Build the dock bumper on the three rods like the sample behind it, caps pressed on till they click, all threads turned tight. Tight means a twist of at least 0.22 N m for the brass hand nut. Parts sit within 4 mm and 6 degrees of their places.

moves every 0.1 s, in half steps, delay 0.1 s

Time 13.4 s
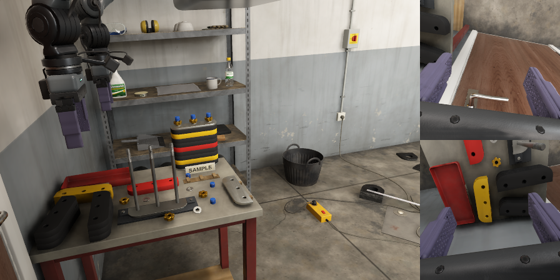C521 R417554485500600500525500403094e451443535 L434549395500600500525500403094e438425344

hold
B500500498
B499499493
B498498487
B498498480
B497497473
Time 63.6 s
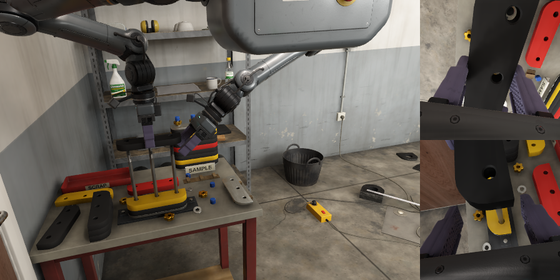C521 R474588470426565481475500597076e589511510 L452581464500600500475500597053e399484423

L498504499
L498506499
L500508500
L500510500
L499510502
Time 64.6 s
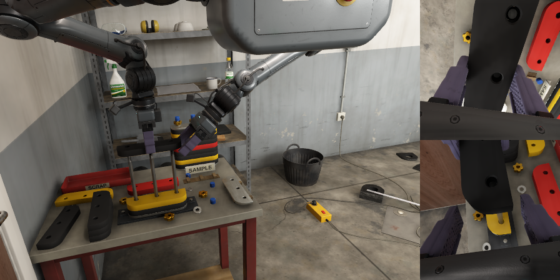C521 R474588470426565481475500597076e589511510 L452585464500600500475500597053e400485423

R494500498 L500506500
R488502496 L500516500
R479506494 L500526500
R472508494 L498532499
R469506491 L500528500
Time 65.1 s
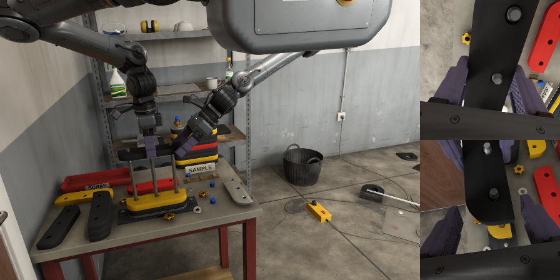C521 R470589469427565481475500597076e585513509 L452591464500600500475500597053e400488424

R471506492 L500518500
R476506494 L500508500
R485504496
R494502498
hold
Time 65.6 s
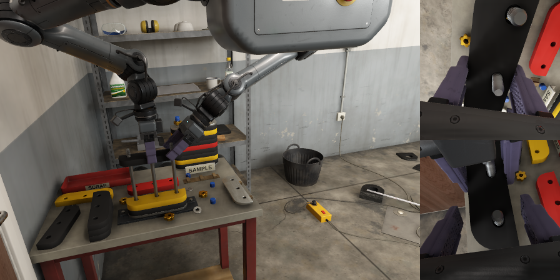C521 R464591467426565481475500597076e580514506 L452594464500600500475500597053e401489424

hold
R500500500500500500460
R500500500500500500460
R500500500500500500460
hold
R500500500500500500460
R500500497500498500490
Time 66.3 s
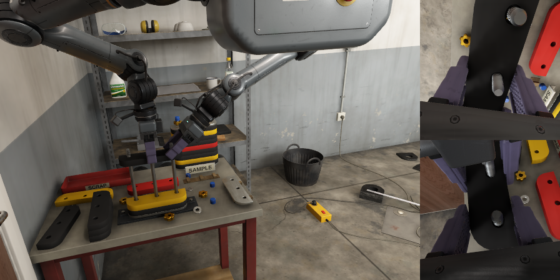C521 R464591467426565481475500597052e580514506 L452594464500600500475500597052e401489424

R500500497500498500490 L501500498500500500524
R500500497500500500490
hold
hold
hold
R500498500499498502500
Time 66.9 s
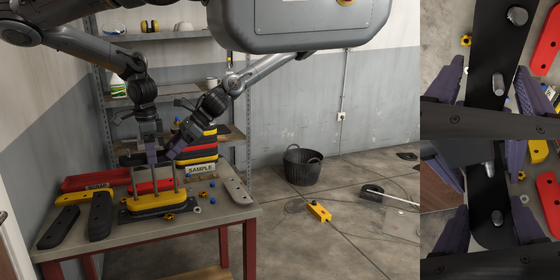C521 R464591467427566481475500597052e580514506 L452594464500600500475500597076e401489424

hold
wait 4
R500496497
hold
hold
hold
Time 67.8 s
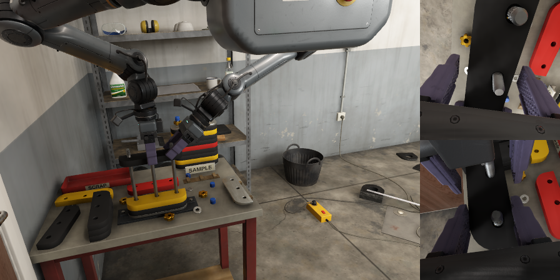C521 R464591467427566481475500597053e580514506 L452594464500600500475500597076e401489424

R498498499500498500500 L500484500
R498502499 L496468499
R497512498500500497500 L485456496500494500500
R498524496501500496500 L473450489500488500500
R498540499501498496500 L448454482500478500500
